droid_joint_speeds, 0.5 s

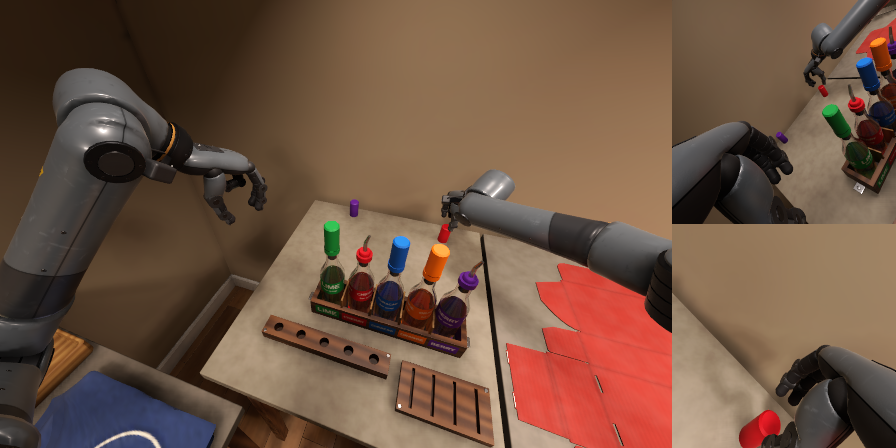R joints 74 50 -89 66 64 -37 50, 780 -254 87, 5 0 -100, 100 0 5, 43, tips 16 17 124, 26 76 125, 6 77 125, -13 40 66. L joints 25 55 8 137 75 -98 18, 475 223 317, 4 -2 -100, -83 56 -5, 37, tips 17 -20 124, 26 -73 125, 6 -73 125, -13 -40 66. Torso joints 689. Base. Head 8 41. Camera 134 11 601, 75 10 -66, 13 -99 0

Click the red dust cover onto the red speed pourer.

[-0.08, -0.12, -0.07, -0.16, -0.05, 0.13, 0.04, 0.55, 0.000, 0.000, 0.000, 0.000, 0.000, 0.000, 0.000, 0.000, 0.000, 0.000, 0.000, 0.000, -0.01, 0.00, 0.00, 0.01, -0.01, 0.00, 0.00, 0.61, 0.000, 0.000, 0.000, 0.000, 0.000, 0.000, 0.000, 0.000, 0.000, 0.000, 0.000, 0.000, 0.003, 0.000, 0.000, 0.000, 0.00, 0.00]
